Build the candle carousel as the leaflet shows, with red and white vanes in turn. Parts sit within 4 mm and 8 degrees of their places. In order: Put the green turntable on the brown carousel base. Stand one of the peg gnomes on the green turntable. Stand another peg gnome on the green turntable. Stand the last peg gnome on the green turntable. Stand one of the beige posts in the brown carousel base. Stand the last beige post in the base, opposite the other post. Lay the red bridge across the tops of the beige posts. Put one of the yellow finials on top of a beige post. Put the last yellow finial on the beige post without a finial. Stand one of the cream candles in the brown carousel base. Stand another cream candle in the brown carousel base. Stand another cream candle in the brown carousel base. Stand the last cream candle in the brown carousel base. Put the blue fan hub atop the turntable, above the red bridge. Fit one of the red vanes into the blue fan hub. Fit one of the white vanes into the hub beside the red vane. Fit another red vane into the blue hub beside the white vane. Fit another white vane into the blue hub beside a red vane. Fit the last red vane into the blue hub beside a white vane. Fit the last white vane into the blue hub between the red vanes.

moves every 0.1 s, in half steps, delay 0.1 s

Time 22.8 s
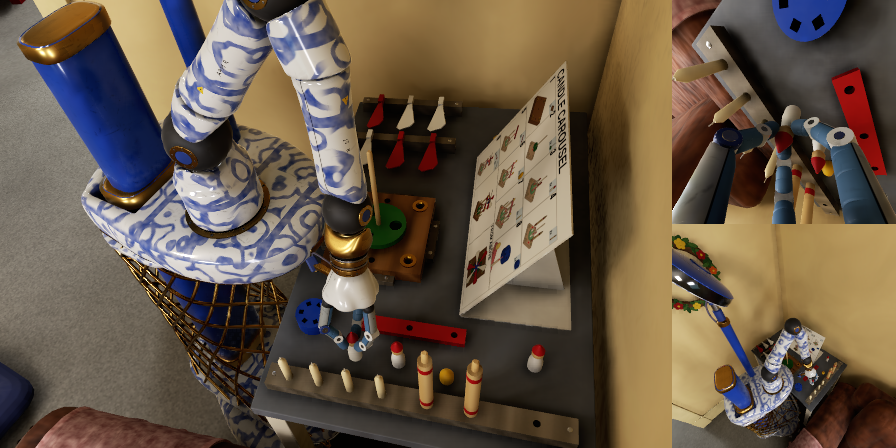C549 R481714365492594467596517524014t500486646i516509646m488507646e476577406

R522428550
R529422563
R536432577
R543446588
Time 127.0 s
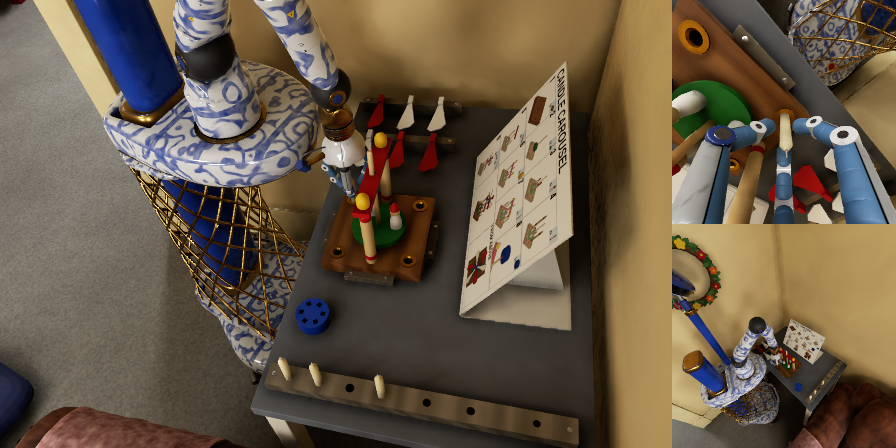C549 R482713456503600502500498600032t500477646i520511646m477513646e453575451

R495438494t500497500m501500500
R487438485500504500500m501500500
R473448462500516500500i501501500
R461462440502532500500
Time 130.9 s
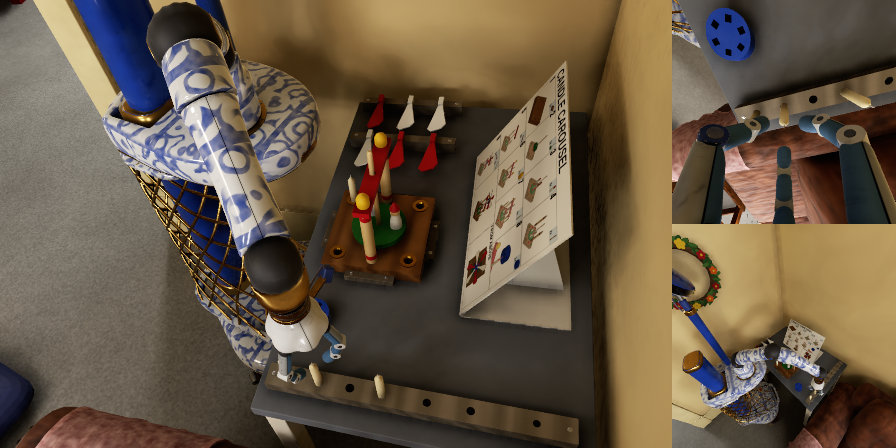C549 R465704353500600500550500413038t500474647i524514647m477514647e439599418

R500546498500498502500t500505500i496497500m505497500
R502542498t500505500i495498500m505497500
R502526500500500500500t500505500i495498500m505498500
Rt500505500i495498500m505497500
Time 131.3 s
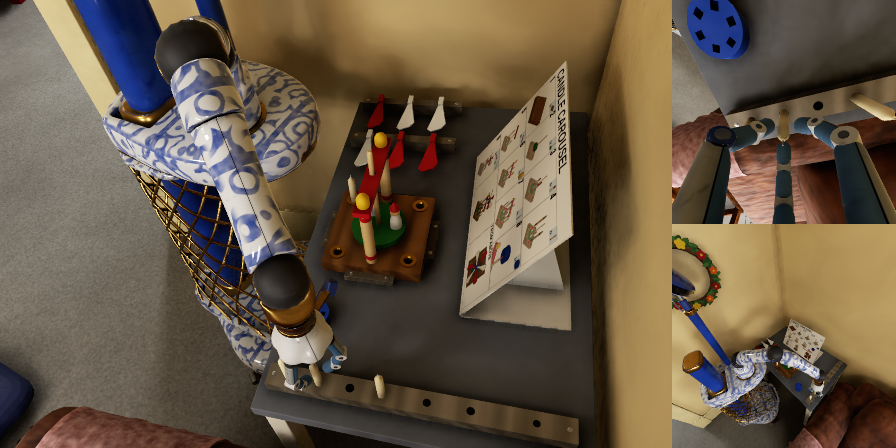C549 R465713353499600500551501414025t500480647i519511647m482510647e441604415

Rt500505500i495497500m505497500
Rt500505500i496497500m505497500
Rt500505500i495497500m505497500
Rt500505500i495497500m505497500
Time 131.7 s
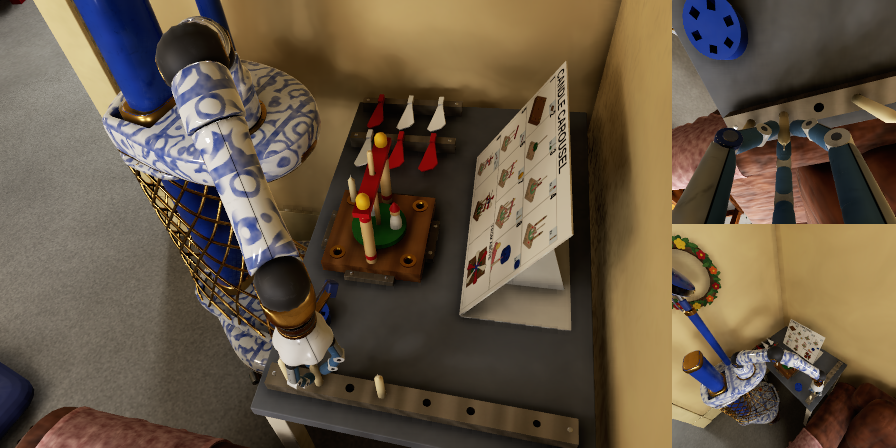C549 R465714353500600500550500414013t500486647i513508647m488507647e441604415

Rt500501499i499499499m502499499
R500498500t500504497i494496496m507496496
R500490500t500509495i488493492m512493492
R500480500t500512494i484491491m516491490
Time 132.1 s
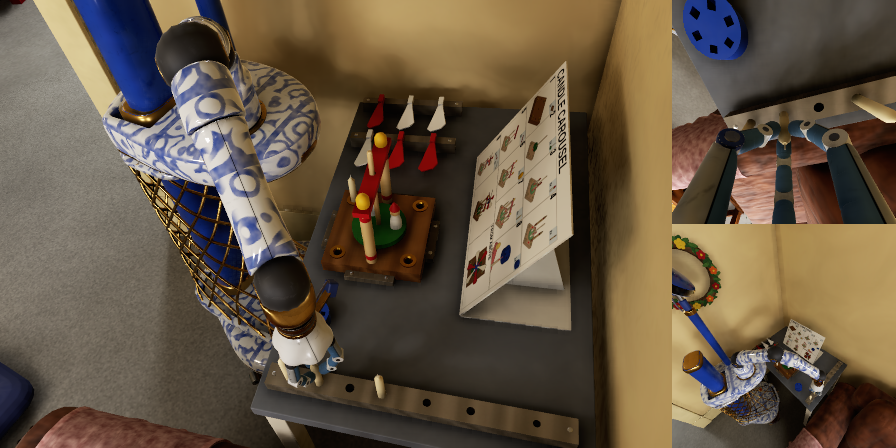C549 R465713353500600500550500414010t500487646i512507647m489506647e441604415

R500468502i485492491m515492491
R500464502
R500474500
hold
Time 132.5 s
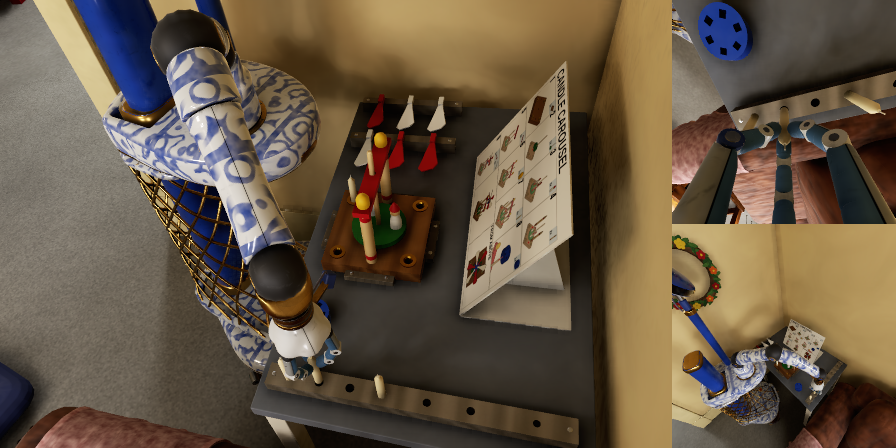C549 R465707353500600500550500414008t500488646i511507646m490506646e440601416

hold
hold
R518496520
R543492542
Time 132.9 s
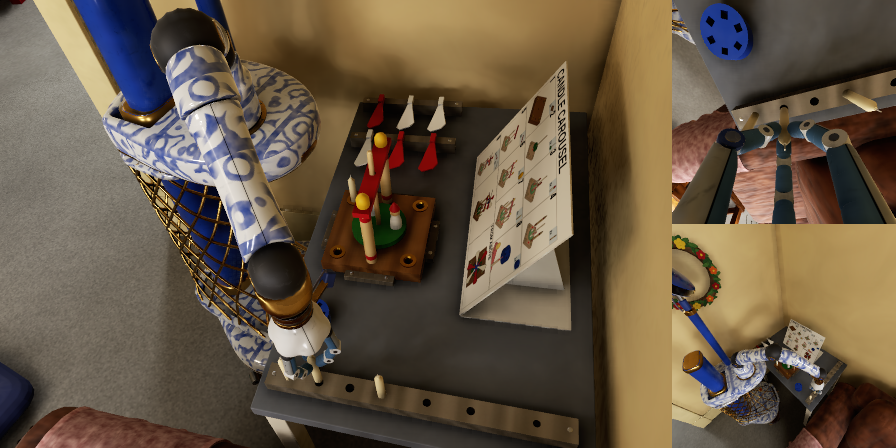C549 R466707353500600500550500413008t500488646i511507646m490506646e440600417

R563488560
R574486571
R578486575
R580486579
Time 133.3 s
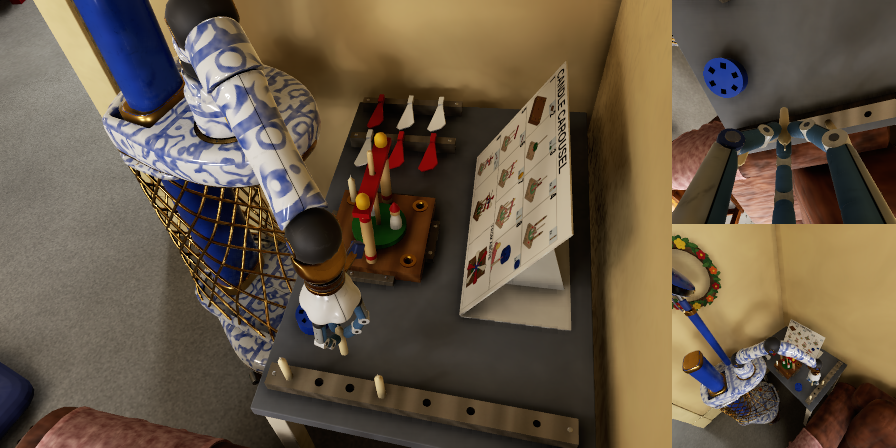C549 R479704366500600500550500414008t500488646i511507646m490506646e446595423

R578488579
R575490581
R571492582
R567496586
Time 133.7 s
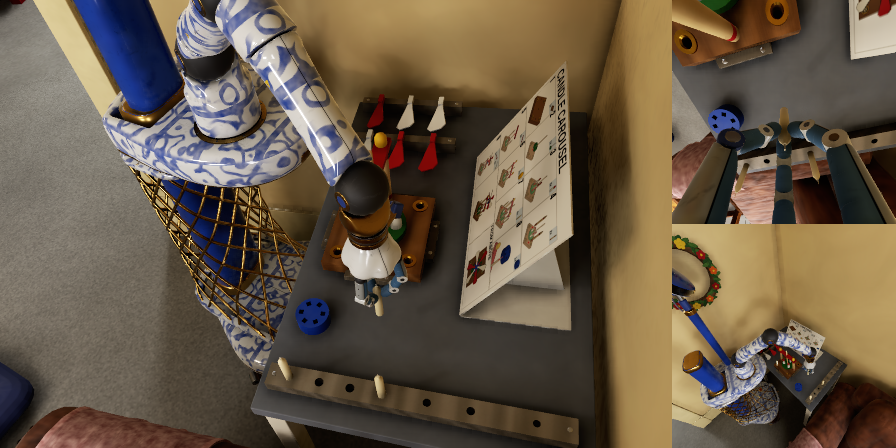C549 R495702383500600500550500414008t500488646i511507646m490506646e455589431

R558500591e525482540
R548502598500498500500e521480542
R540502602
R533502605
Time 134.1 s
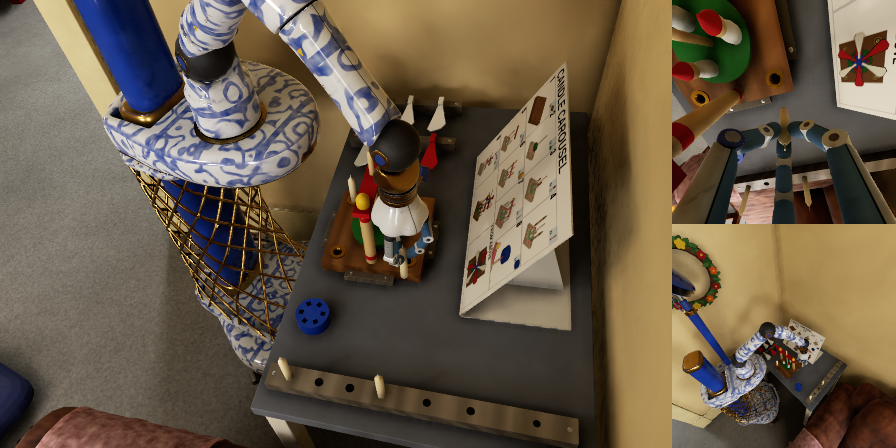C549 R507702403500600500551500414008t500488646i511507646m490506646e461585440

R529500607i486491491
R525496607
R523496606
R523498606
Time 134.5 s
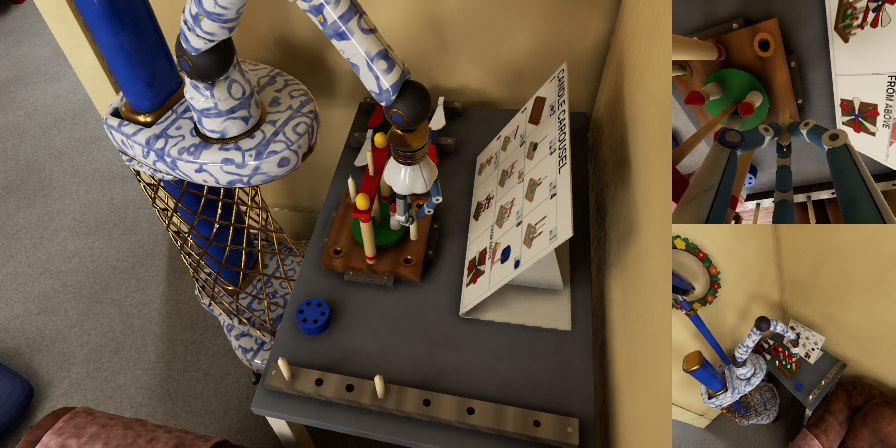C549 R513702425500600499551500414008t500488646i511506646m490506646e464581451

R522502600
R516504590
R511512563
R507518535
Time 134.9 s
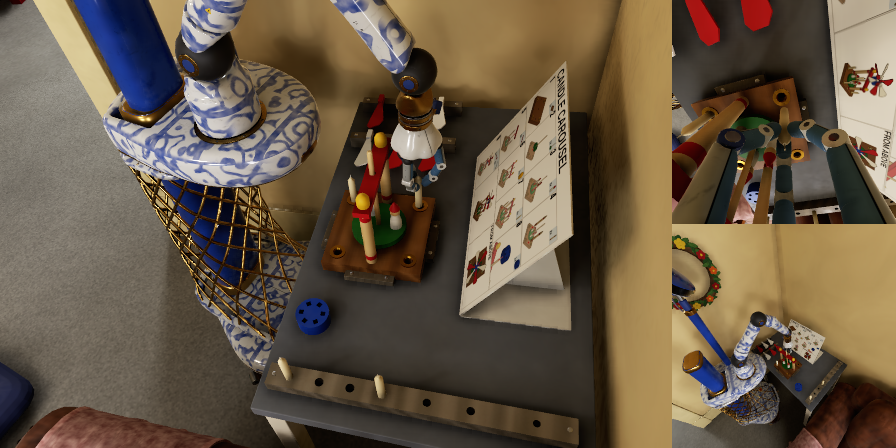C549 R517703445500600500551500414008t500488646i511506646m490506646e467578461

R503514512
R500506502500500498500
hold
hold
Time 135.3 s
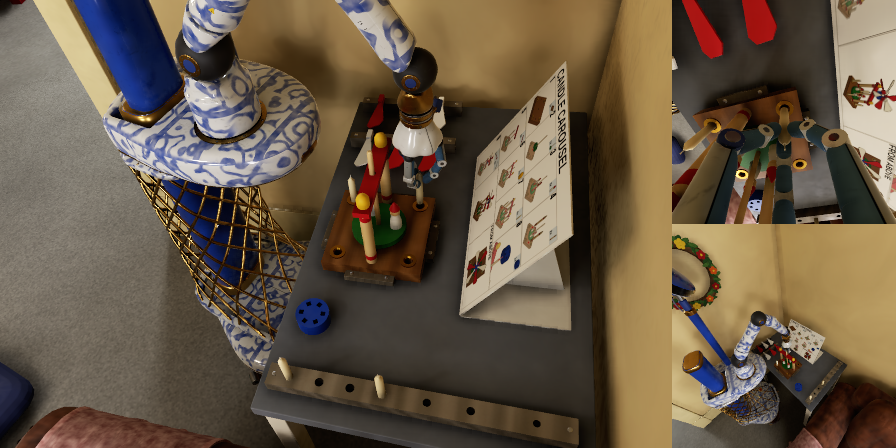C549 R518705448500600500551500414008t500488646i511506646m490506646e469579463

hold
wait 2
R500504498
R500510498
R500514498
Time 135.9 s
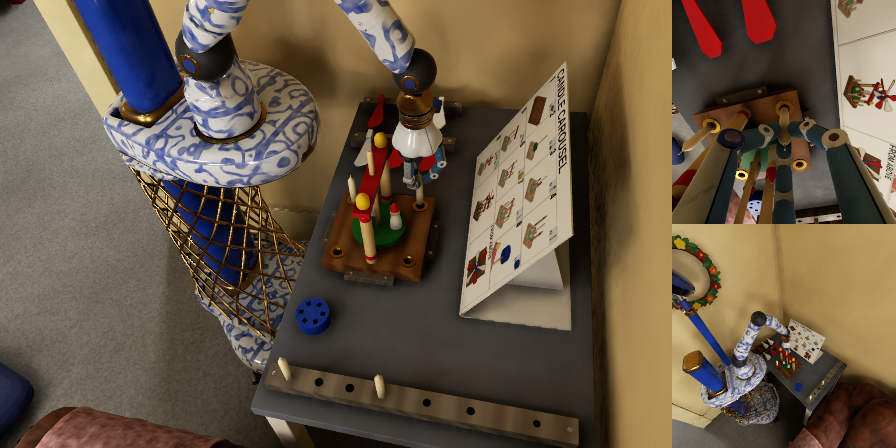C549 R518706447500600500551500414008t500488646i511506646m490506646e470579463

R500512498
R500510498
R500510500i487491492m514491491
hold
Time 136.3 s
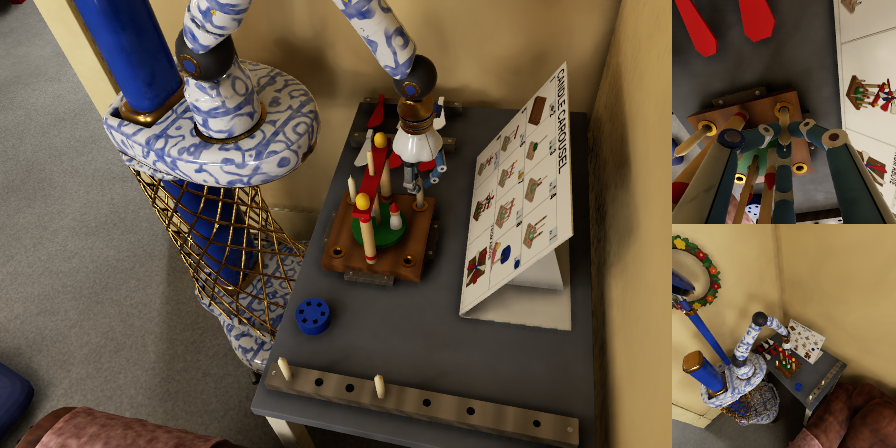C549 R518708447500600500551500414008t500488646i511506646m490506646e471580462

hold
hold
R500508500
R500518500
R500524500
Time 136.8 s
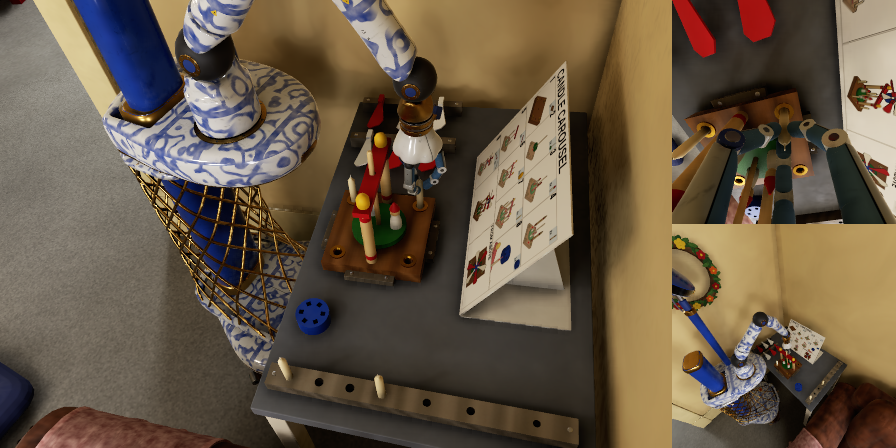C549 R518710447500600500551500414008t500488646i511506646m490505646e472581462

R500526500
hold
hold
R500506500
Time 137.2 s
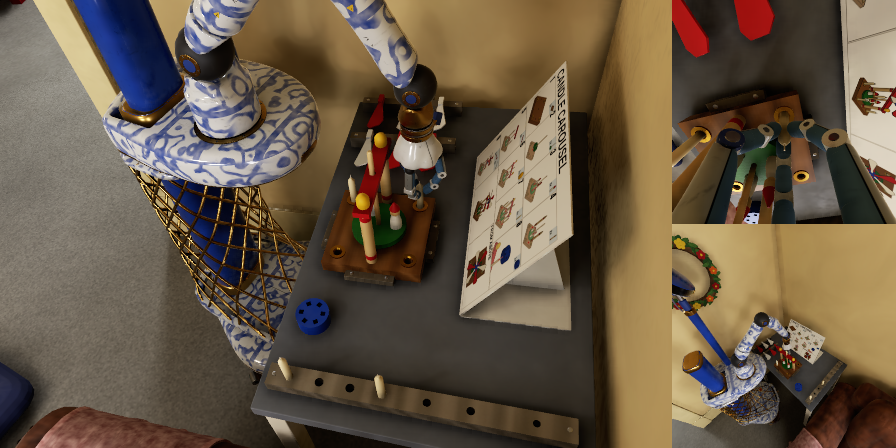C549 R518713447501600500551500414008t500488646i511506646m490505646e474583461

hold
R500500500
hold
hold
hold
R500500500
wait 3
Rm513492492
R500504500t500505498i494496497m506496497
R500506498t500499500i500500501m500500501
R500506498i501500500m499500500
Rt500498500i501501500m499501500
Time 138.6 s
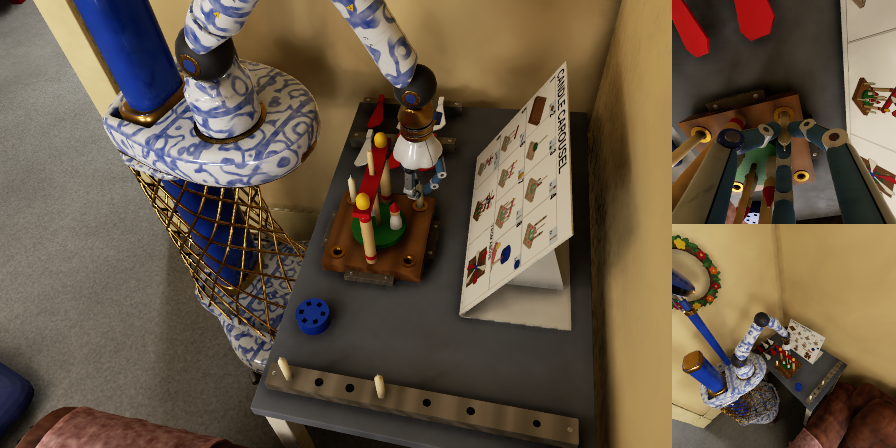C549 R518713447501600500551500414010t500487646i512506646m489506646e474583461

R500504500i502501499m498501499
Rt500497499i503502499m497502499
Rt500491500i508505500m491505500
R500496500t500487500i510506500m488507500
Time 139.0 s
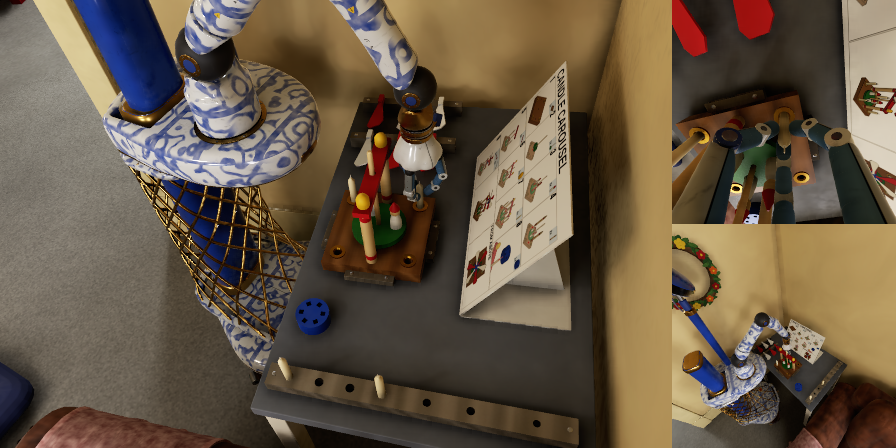C549 R518714447500600500551500414014t500485646i514508646m487507646e474583461

R500474500i508505501m490506501
R500450500
R504442496
R509448487i501501500
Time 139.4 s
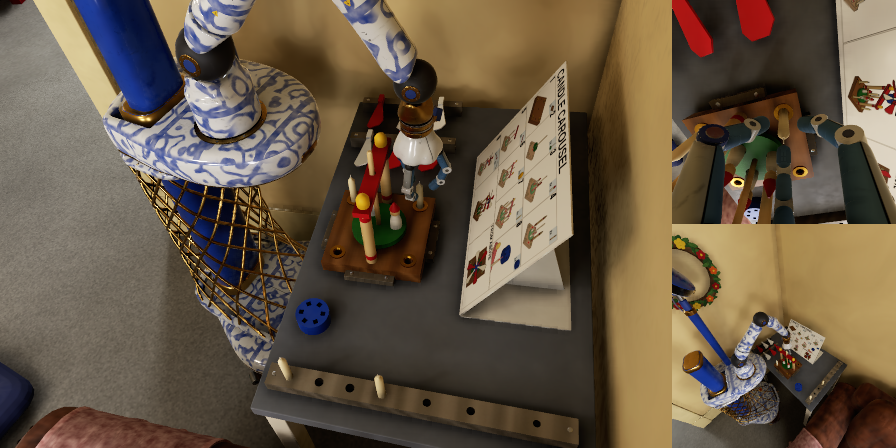C549 R518709447501600500551500414038t500472646i523513646m477513646e471580462

R512462457
R504472426
R492480403
R481486394
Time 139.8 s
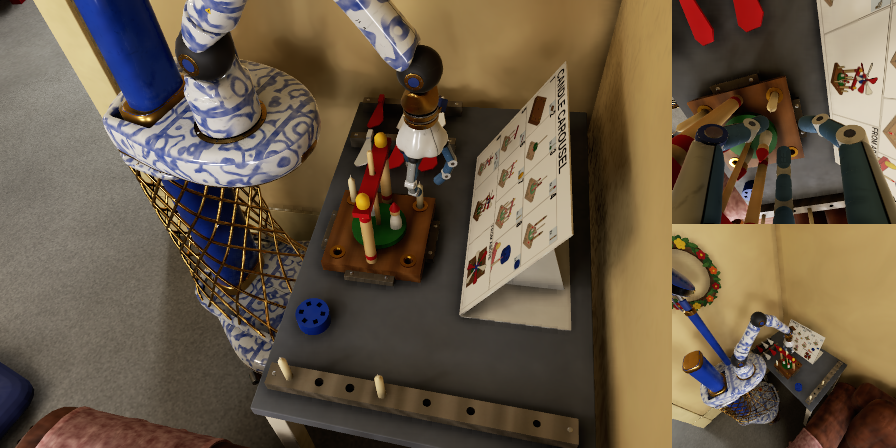C549 R519700439500600500551500414040t500472646i524514647m476514647e467578460

R473490391
R469492389
R467492389
R465494391
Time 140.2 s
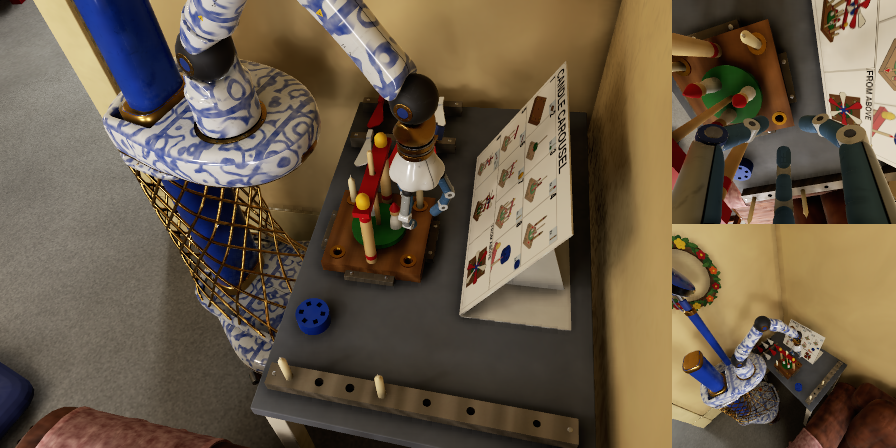C549 R514697416500600500551500414040t500472646i524514647m476514647e463581450

R465494391
R465496393500502502500
R465496393
R463498390
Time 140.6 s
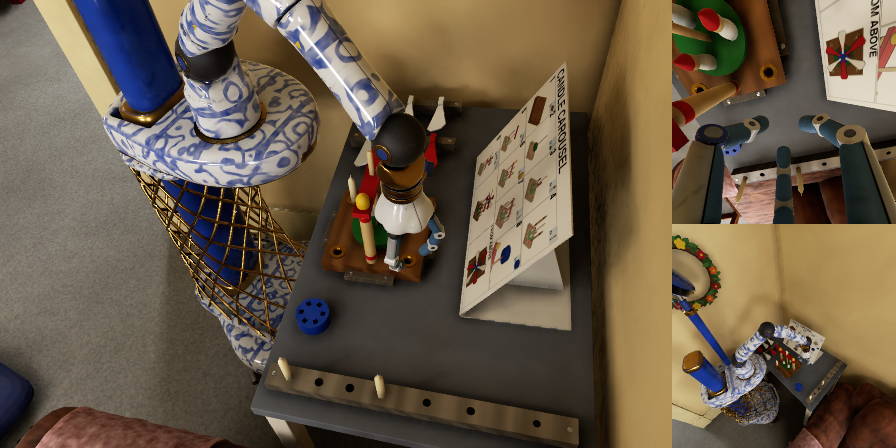C549 R507696393500600500551500414040t500472646i524514647m476514647e460586439

R463498390
R465500393
R465504393
R465510393
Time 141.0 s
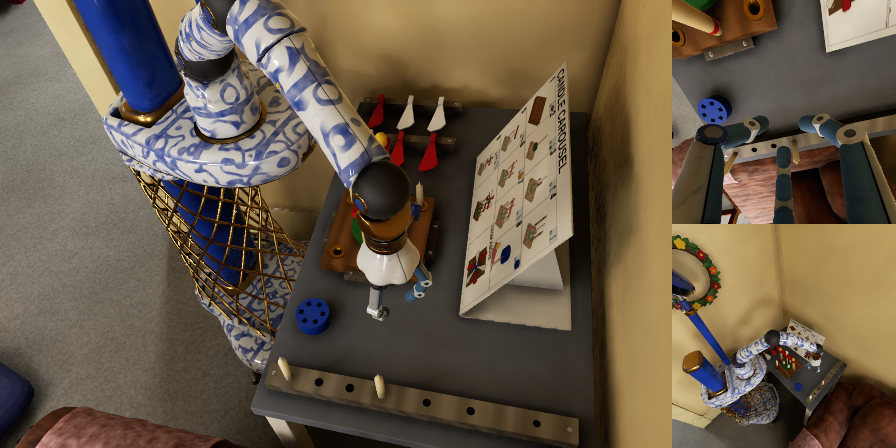C549 R499696370500600501550501414040t500472646i524514647m476514647e457595428

R468516399
R475522416
R485530444
R492532475
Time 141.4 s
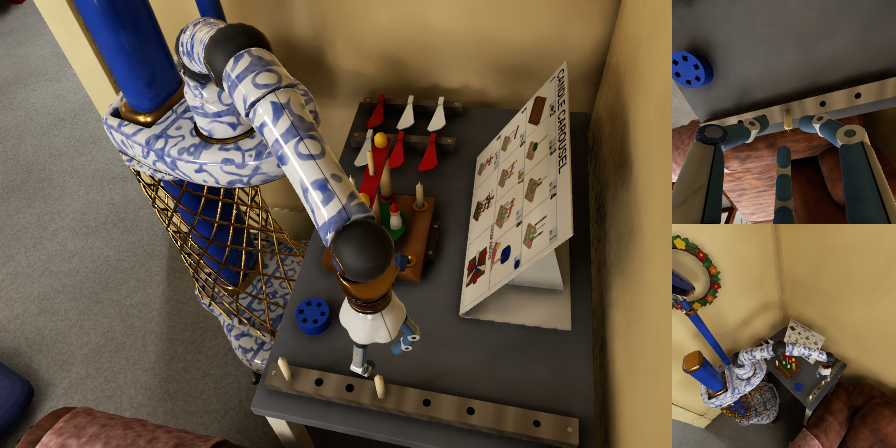C549 R493699350500600501550501414040t500472646i524514647m476514647e455611417

R499522494
hold
hold
hold
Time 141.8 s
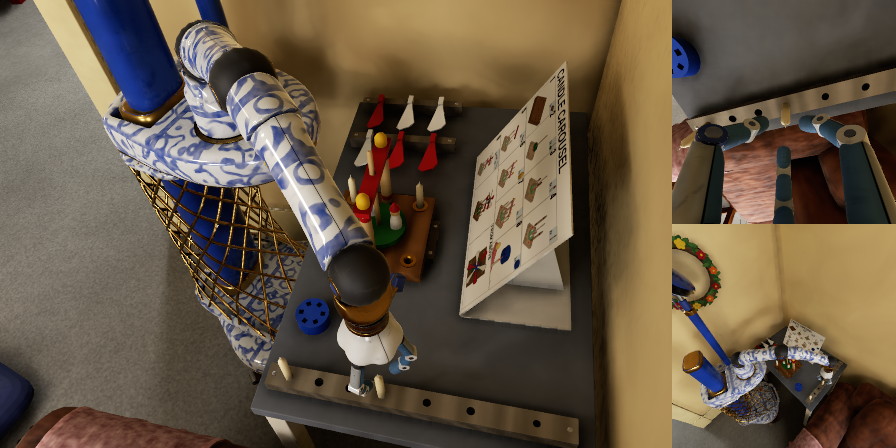C549 R491703346500600500550500414040t500472646i524514647m476514647e455616415

hold
R502520498t500502500i498499500m503499500
R504542498t500504500i496498500m505498500
R504550498
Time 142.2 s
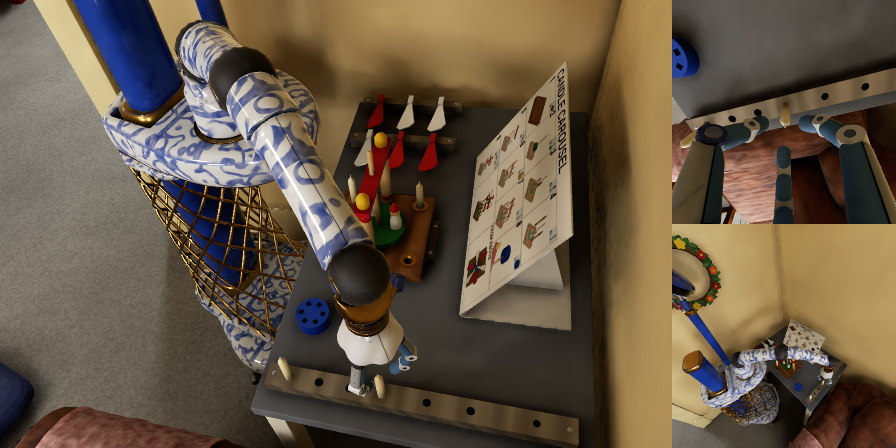C549 R492705346500600500550500414039t500472646i524514647m476514647e455617414

R500544500t500504500i496497500m505497500
R498526500t500504500i496497500m504497500
R500508500t500504500i496497500m504497500
Rt500504501i496498500m505497500
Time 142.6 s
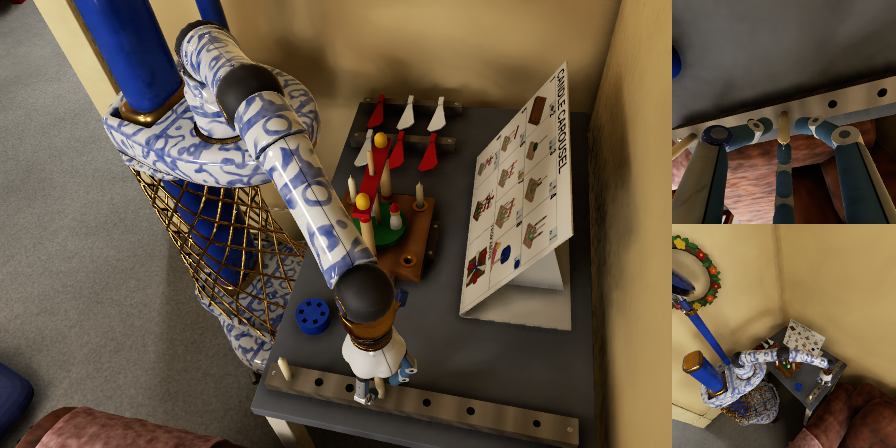C549 R492713346500600500550500414028t500477646i519511647m482511647e456622413

Rt500504501i496498500m505497500
R500500500t500504500i495498500m505497500
Rt500506500i495498500m505497500
Rt500506500i495497500m505497500
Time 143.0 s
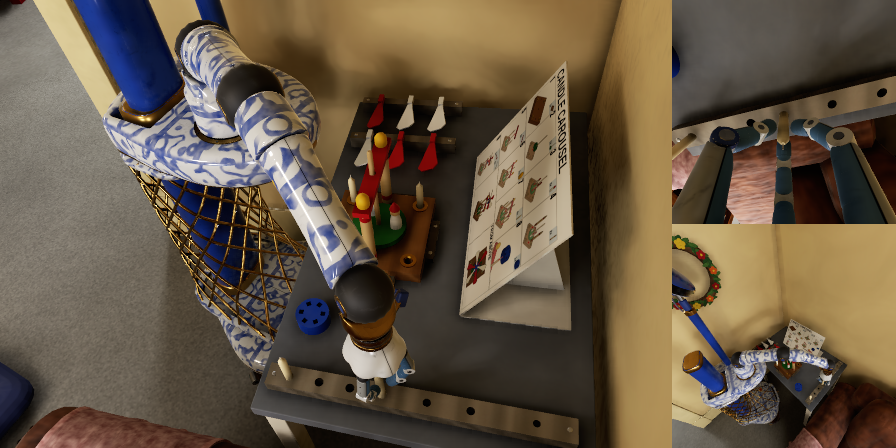C549 R492714346500600500550500414017t500482647i515508647m487507647e456622413

R500498500t500505500i496497500m505497500
R500490500t500502499i498499499m503499499
R500480500t500506497i493495496m508495495
R500468500t500510494i487492492m513492491
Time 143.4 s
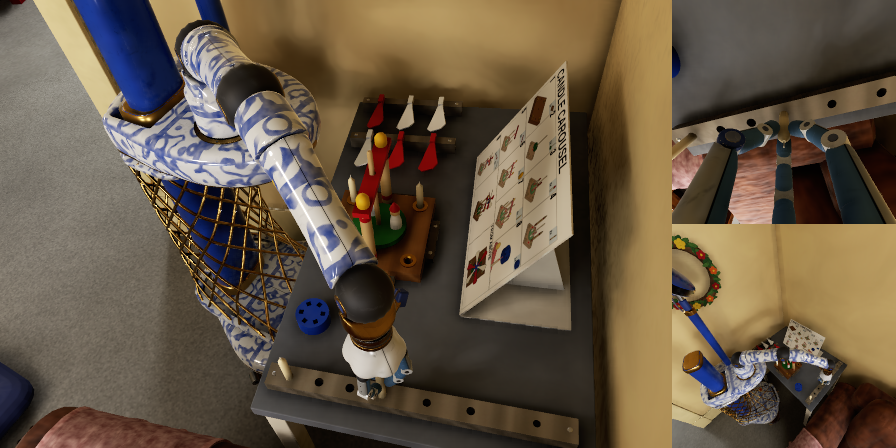C549 R492713346500600500550500414011t500486648i512507648m490506648e456621413

R500462500t500513493i484491490m516491489
R500474502m515492490
hold
Rt500511494
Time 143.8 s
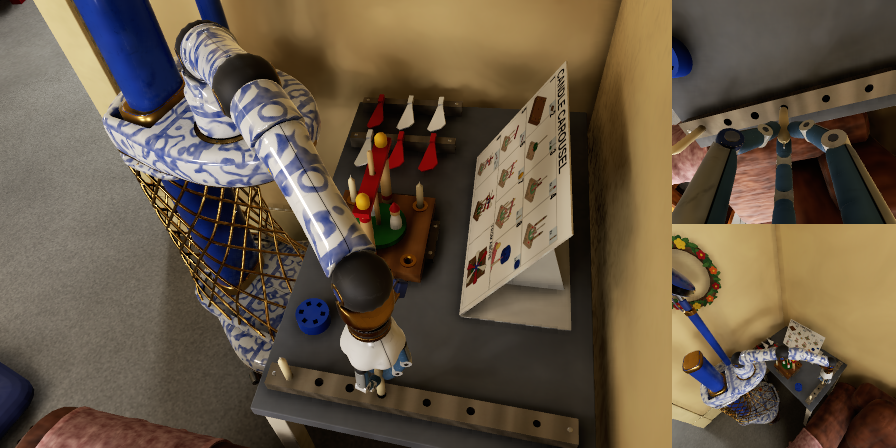C549 R492707346500600500550500414008t500487646i511507646m491505646e456618414

hold
R498500504
R490496527
R479490556
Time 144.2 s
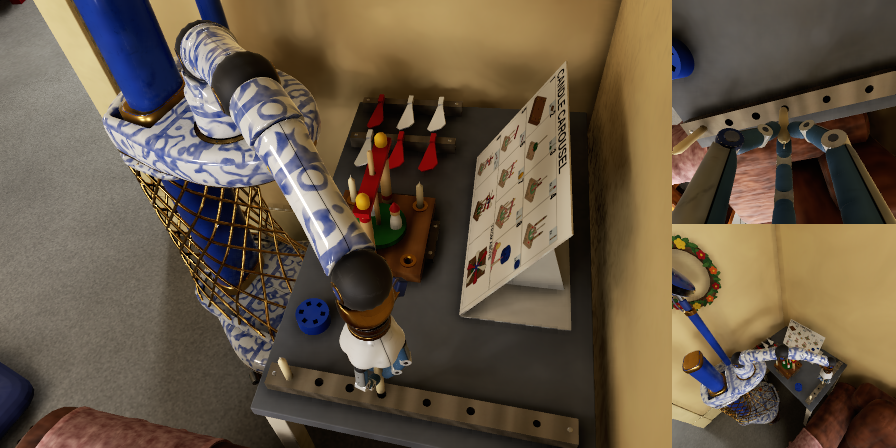C549 R492707347500600500550500414008t500487646i511507646m491505646e456617414

R467484583500494498500e471400538
R459486599502484498500e462400543
R455488607502472500500e460408547
R455490609504464500500
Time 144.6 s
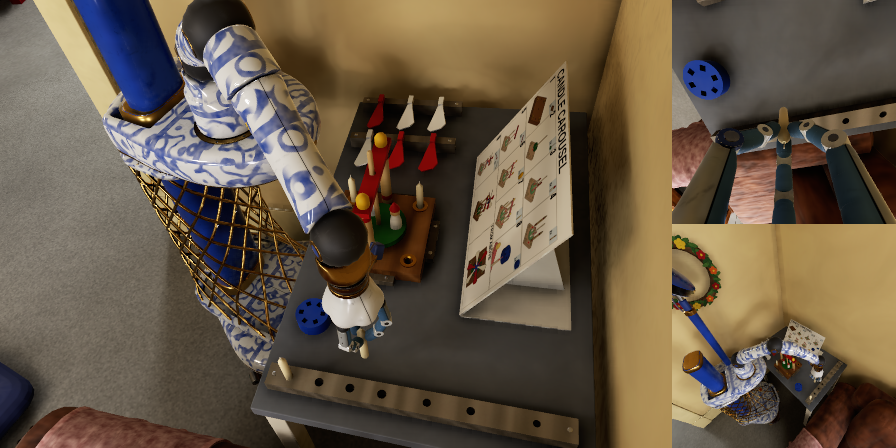C549 R485704365501600500556499417008t500487646i511507646m491505646e451599422

R453492608504458500500
R451494606504458500500
R453498604504460500500
R459498607504462500500
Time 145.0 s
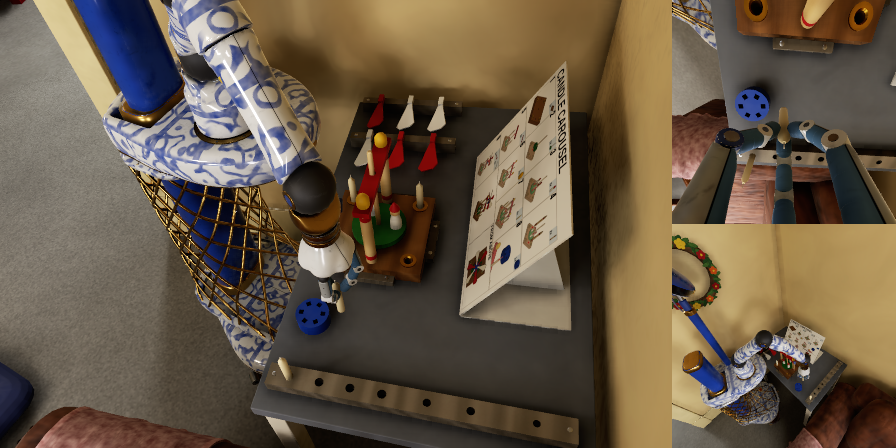C549 R475703387501600500578500437008t500487646i511507646m491505646e443583432

R467496610504474500500
R481494611
R503494605
R522498592
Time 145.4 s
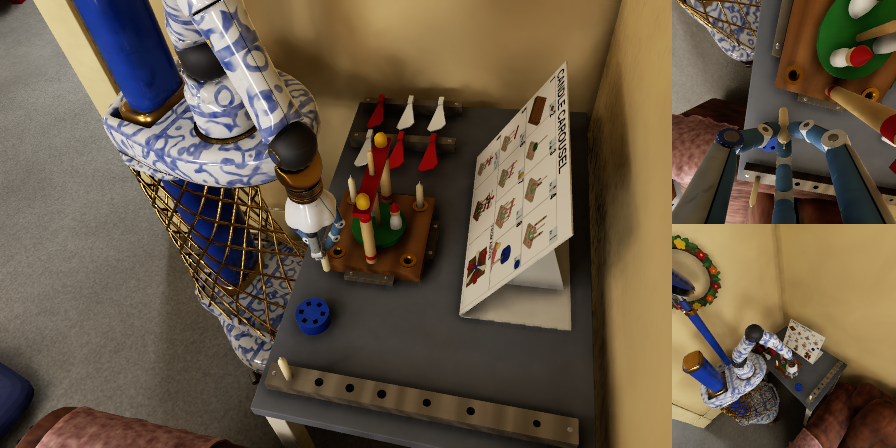C549 R469702410501600501586500449008t500487646i511507646m491505646e438574443

R525508560
R518518530
R509516509
R504506502
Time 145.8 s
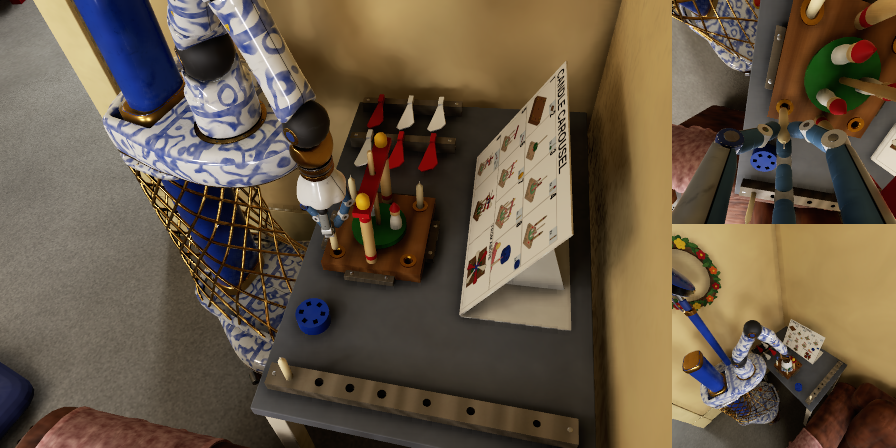C549 R473704421500600502586501449008t500487646i511507646m491505646e442572448

R500500500
hold
hold
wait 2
R500506498
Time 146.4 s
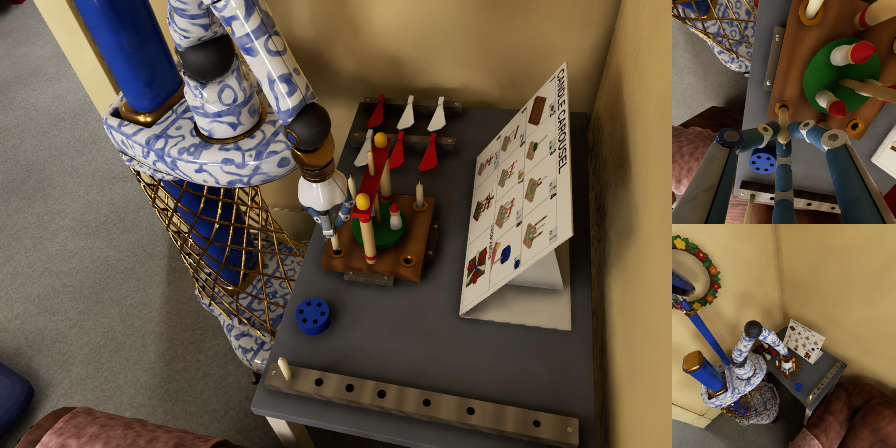C549 R474705421501600502586501449008t500487646i511507646m491505646e443572448

R500514496
R500516498i485490490m514492491
R500512498
R500510500
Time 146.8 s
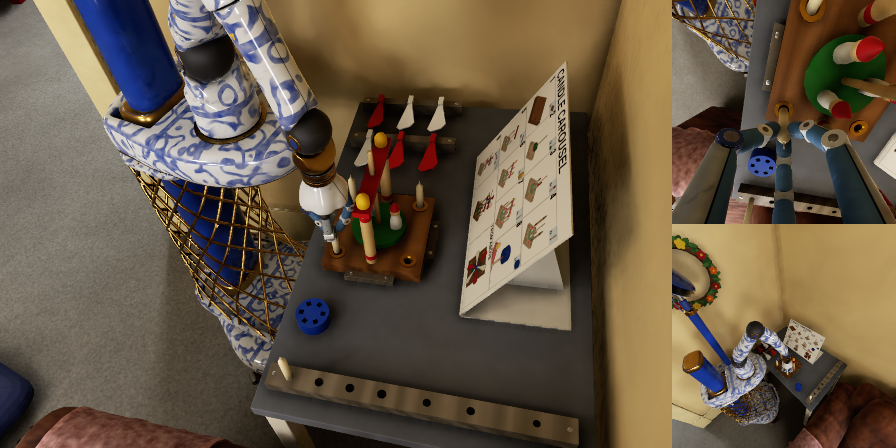C549 R474707421500600503586501449008t500487646i511507646m491505646e444573446

R502510500
hold
R500502500
hold
hold
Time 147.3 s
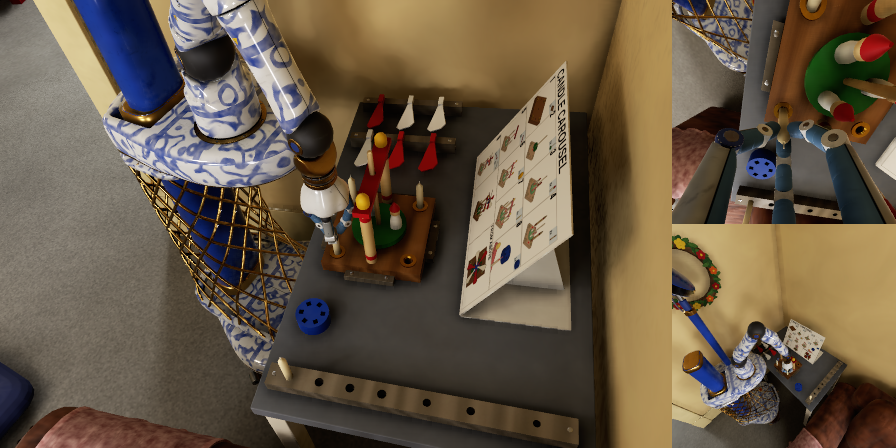C549 R474709421501600502586501449008t500487646i511506646m491505646e445574445

R500508500
R500518500
R500524500
R500524500
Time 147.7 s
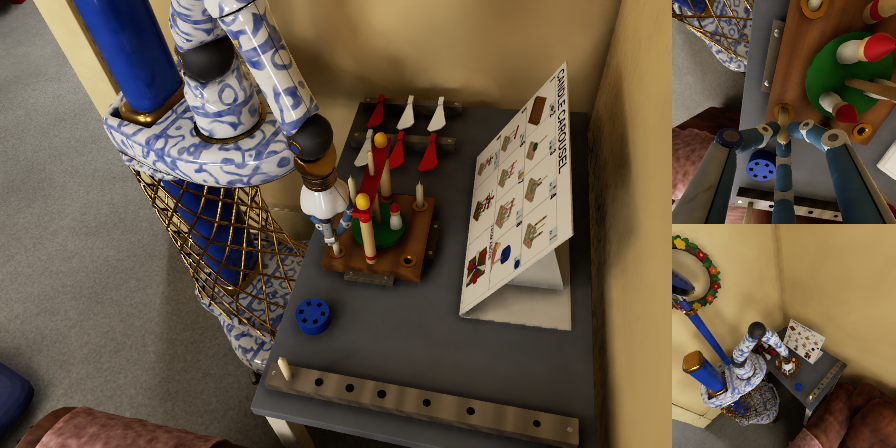C549 R474710421501600502586501449008t500487646i511506646m491505646e446575444

R500518500
hold
hold
R500500500
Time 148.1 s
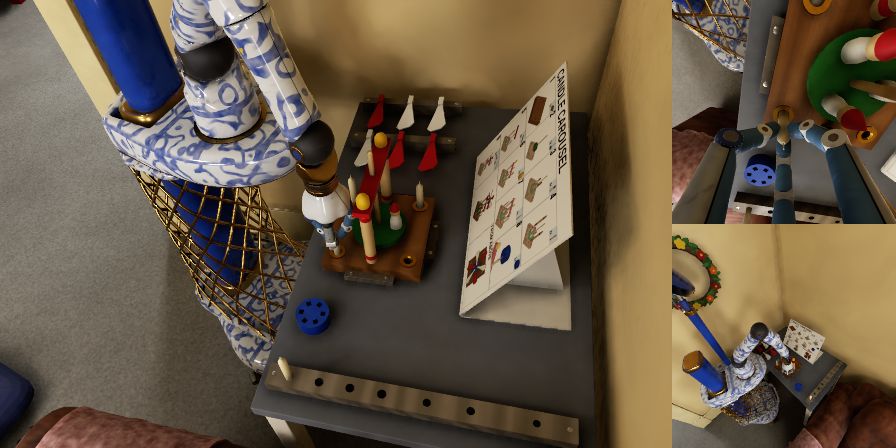C549 R474713421501600502586501449008t500486646i511506646m491505646e447577442

hold
hold
hold
R500500500
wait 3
Rt500511495i487491492m513493492
R500504500t500505498i493496497m506496497
R500506500t500499500i499500500m500500501
R500506500i501500500m499501500
Rt500498500i501501500m499501500
R500504500i502501499m498501499
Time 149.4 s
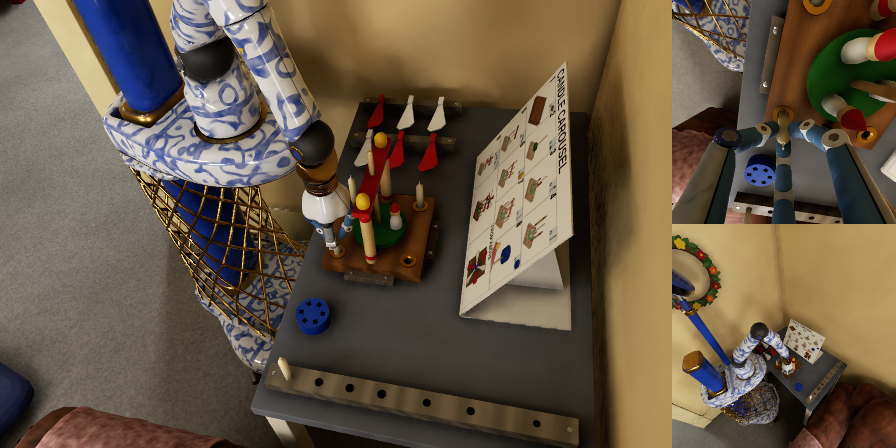C549 R474713421501600502586501449011t500485646i512507647m490505647e447577442

Rt500497500i503502500m497502500
Rt500491500i509505500m490506500
R500496500t500488500i511506500m487508500
R500474500t500491500i509505500
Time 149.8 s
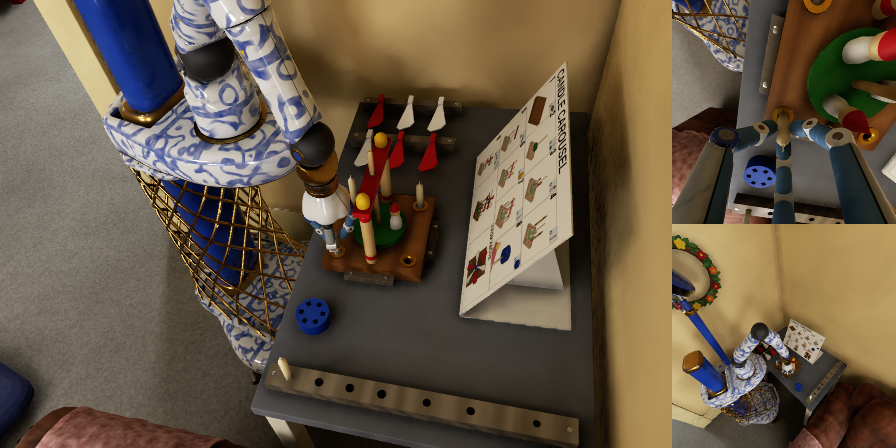C549 R474714421501600502586501449019t500481646i515509646m486507646e447577442

R498452500m494504500
R492442495
R485446485
R465458461
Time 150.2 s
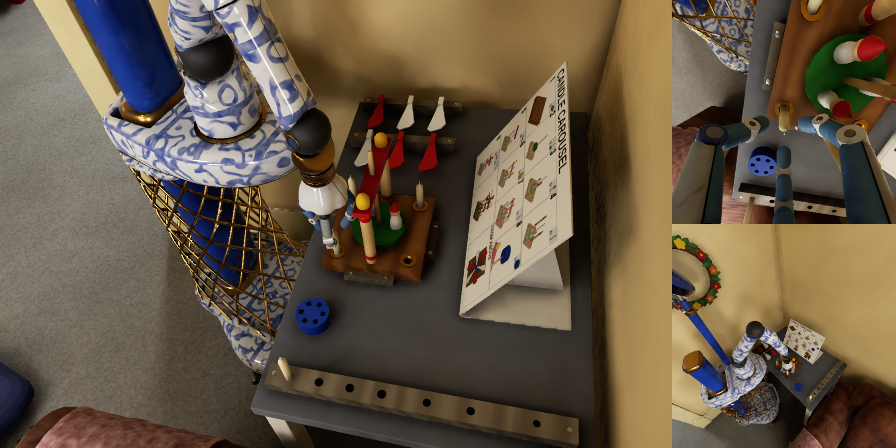C549 R473705421501600502586501449039t500472647i524514646m476514646e443573447

R449472435
R447486413500510500500
R460494398498524500500
R475500393498532502500
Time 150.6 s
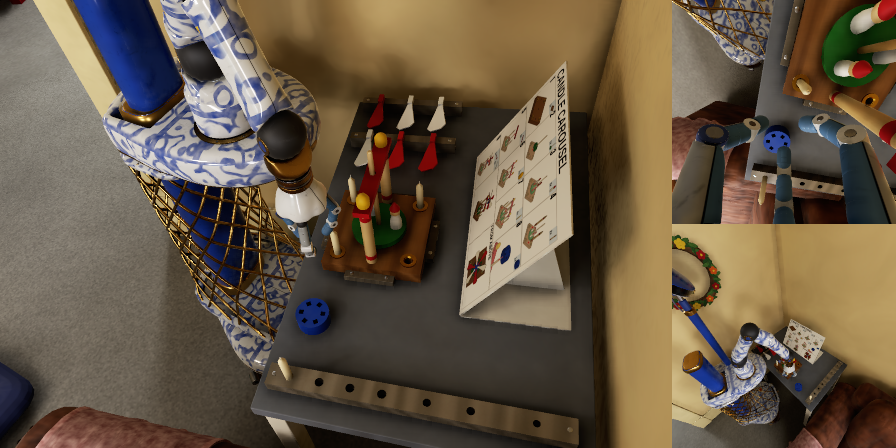C549 R464699408501600502585500447040t500472647i524514646m476514646e435571446

R483500388498536502500
R487500389498538502500
R485500388496538502500
R477500390496536502500
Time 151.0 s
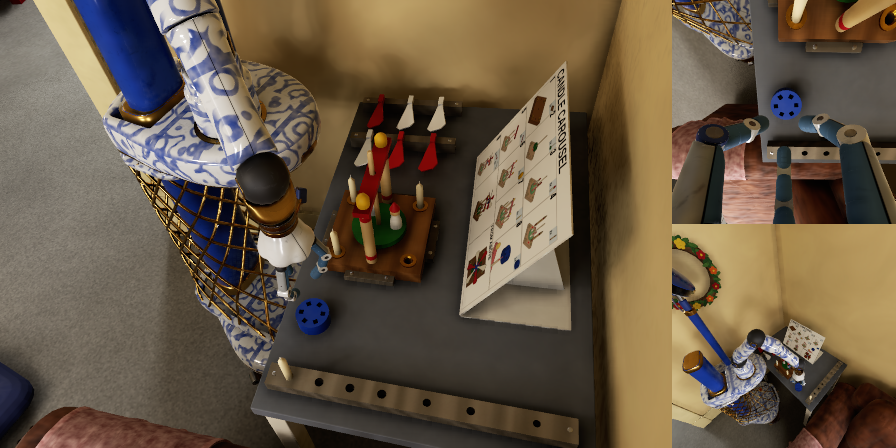C549 R460699385501600502569501428040t500472647i524514646m476514646e435578435

R471500395496534502500
R468504405498522502500
R471510419
R482520450498502500500
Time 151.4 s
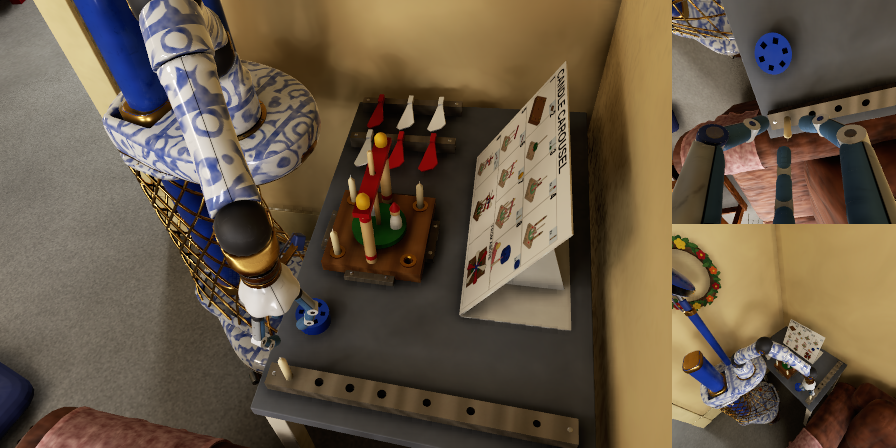C549 R454699363500600501551501414040t500472647i524514646m476514646e435588425

R492526479
R498520496
hold
hold
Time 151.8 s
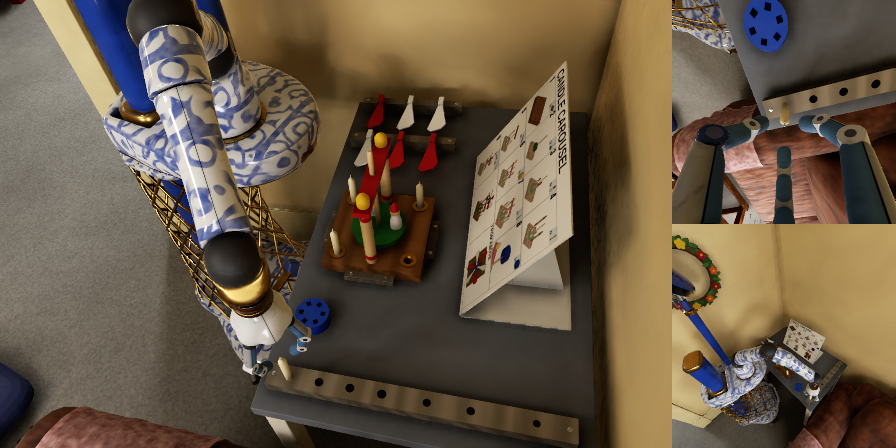C549 R452703357500600500550501413040t500472646i524514646m476514646e434593420

hold
hold
R502520500t500505500i496498500m504498500
R502542500
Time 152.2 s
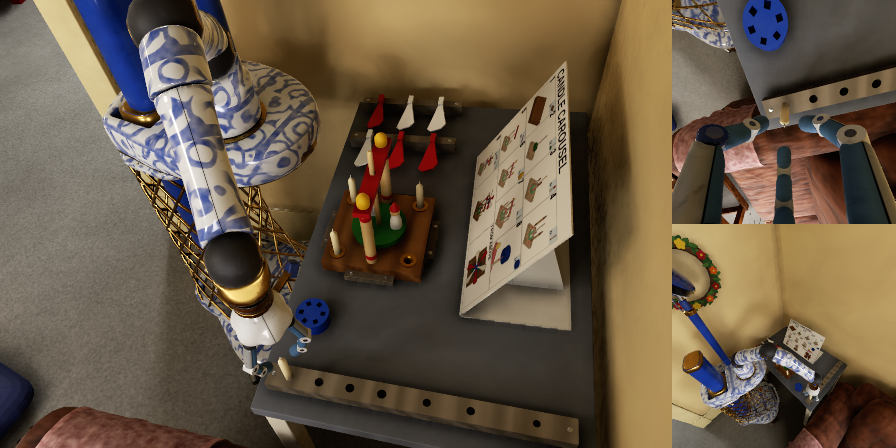C549 R452703357500600500550500414040t500472646i524514646m476514646e434593420

R502550500t500505500m504498500
R500544500t500505500i496498500m504498500
R500526500t500505500i496498500m504498500
Rt500505500m504498500
